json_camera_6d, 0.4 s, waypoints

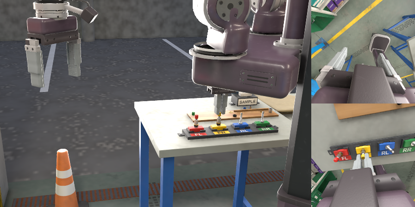R 239 26 1379, -2 94 33, 97 -6 24, 12. L -211 -60 791, -1 94 33, 53 -27 80, 94. Base. Camera 562, 1 -94 -33
{"right": {"position": [0.239, 0.026, 1.379], "rotation": [-0.248, -0.328, 0.911, 0.969, -0.064, 0.241], "gripper": 0.012}, "left": {"position": [-0.211, -0.060, 0.791], "rotation": [-0.846, -0.184, 0.501, 0.533, -0.271, 0.801], "gripper": 0.094}, "base": [0.000, 0.000, 0.000]}

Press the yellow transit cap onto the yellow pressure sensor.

{"right": {"position": [0.239, 0.035, 1.382], "rotation": [-0.248, -0.329, 0.911, 0.969, -0.063, 0.241], "gripper": 0.000}, "left": {"position": [-0.211, -0.060, 0.791], "rotation": [-0.846, -0.185, 0.501, 0.533, -0.270, 0.801], "gripper": 0.094}, "base": [0.000, 0.000, 0.000]}
